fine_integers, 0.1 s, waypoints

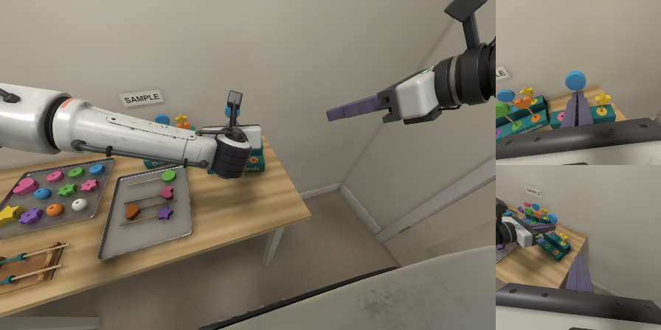R 429 -293 238, 71 28 -65, 37 -93 0, 0. L 579 -86 144, 90 -18 -40, -19 -98 0, 3. Base. Camera 146 -20 446, 65 -17 -74, -25 -97 0
42852,-29326,23848,-26701,-5116,-12359,0,57905,-8628,14360,25316,-2390,16538,311,0,0,0

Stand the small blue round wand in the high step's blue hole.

42838,-29320,23844,-26698,-5117,-12362,42,57884,-8640,11920,25367,-2482,16565,11,3,-3,3
